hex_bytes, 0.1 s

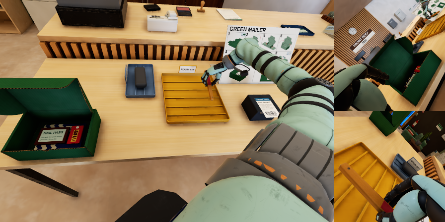R 242 473 546, 1 100 1, -100 1 3, 14, tips 13 25 104, 17 51 106, 3 52 105. L -471 372 9, 10 92 38, -23 40 -89, 81, tips 13 10 103, 17 -89 104, 3 -89 105. Base. Head -41 46. Camera 1356, 7 79 61, 100 -8 0

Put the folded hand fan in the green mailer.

8D28E67E47FC805896FFF8008008008008008008008008007FC806800800800800000800800800800800800800800800800800800800800
